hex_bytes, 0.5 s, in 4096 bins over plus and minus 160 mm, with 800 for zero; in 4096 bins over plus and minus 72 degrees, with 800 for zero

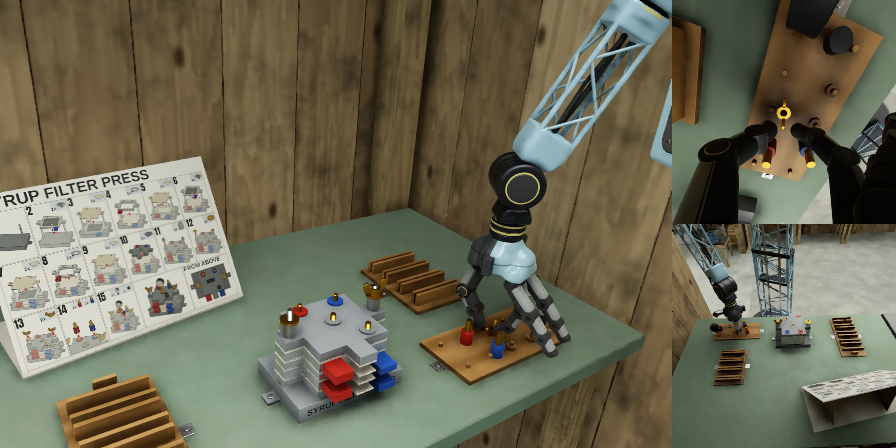R 320 582 908, 0 100 -1, 76 -1 -64, 17, tips 0 -21 176, 30 125 157, 0 19 178, -30 125 157. Base. Camera 1481, 2 40 91, 100 -6 0

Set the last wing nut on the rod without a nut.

80280386A800800800FD780086E7FF800800800800795800800800800800800800
